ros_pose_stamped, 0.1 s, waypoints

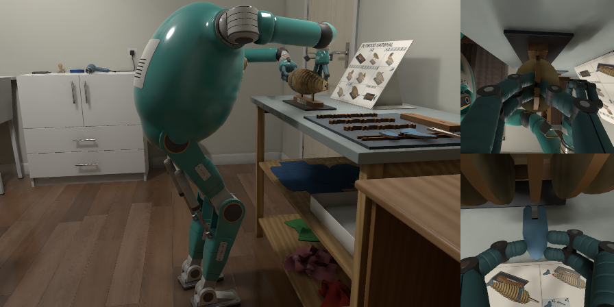R 588 43 884, 3 4 -100, 22 97 5, 21, tips 0 -21 129, 12 19 130, -12 15 131. L 518 166 905, -21 -86 -46, 97 -24 1, 0, tips 0 8 145, 12 -9 146, -12 -9 146. Base. Camera -480 -1473 1017, 37 90 -24, 92 -38 -1
right_pose: {position: {x: 0.5880, y: 0.0432, z: 0.8842}, orientation: {x: 0.113, y: 0.993, z: 0.022, w: 0.013}}
right_gripper: {position: 0.0208}
right_thumb: {thumb_x: 0.0000, thumb_y: -0.0209, thumb_z: 0.1293}
right_index: {index_x: 0.0115, index_y: 0.0188, index_z: 0.1303}
right_middle: {middle_x: -0.0115, middle_y: 0.0152, middle_z: 0.1306}
left_pose: {position: {x: 0.5181, y: 0.1664, z: 0.9050}, orientation: {x: 0.675, y: 0.525, z: -0.406, w: 0.322}}
left_gripper: {position: 0.0000}
left_thumb: {thumb_x: 0.0000, thumb_y: 0.0084, thumb_z: 0.1453}
left_index: {index_x: 0.0115, index_y: -0.0087, index_z: 0.1457}
left_middle: {middle_x: -0.0115, middle_y: -0.0087, middle_z: 0.1460}
base: {forward: 0.0000, left: 0.0000, turn_left: 0.000}

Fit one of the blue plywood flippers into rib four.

right_pose: {position: {x: 0.5852, y: 0.0439, z: 0.8832}, orientation: {x: 0.114, y: 0.993, z: 0.023, w: 0.014}}
right_gripper: {position: 0.0062}
right_thumb: {thumb_x: 0.0000, thumb_y: -0.0094, thumb_z: 0.1235}
right_index: {index_x: 0.0115, index_y: 0.0098, index_z: 0.1267}
right_middle: {middle_x: -0.0115, middle_y: 0.0051, middle_z: 0.1253}
left_pose: {position: {x: 0.5182, y: 0.1665, z: 0.9052}, orientation: {x: 0.675, y: 0.525, z: -0.405, w: 0.322}}
left_thumb: {thumb_x: 0.0000, thumb_y: -0.0115, thumb_z: 0.1354}
left_index: {index_x: 0.0115, index_y: 0.0070, index_z: 0.1381}
left_middle: {middle_x: -0.0115, middle_y: 0.0088, middle_z: 0.1373}
base: {forward: 0.0000, left: 0.0005, turn_left: 0.001}
